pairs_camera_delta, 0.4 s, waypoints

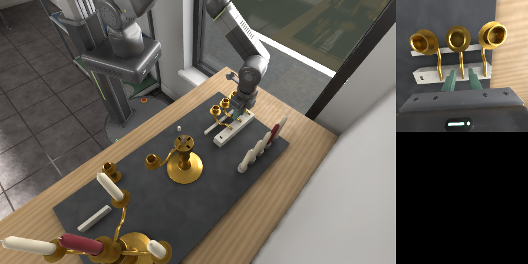R 168 -73 861, -4 56 83, 73 -55 41, 30. Camera 742, 4 -56 -83

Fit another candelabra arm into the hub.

position x=+0 y=+10 z=+14 rotation rx=+0.4 ry=+0.0 rz=-0.6
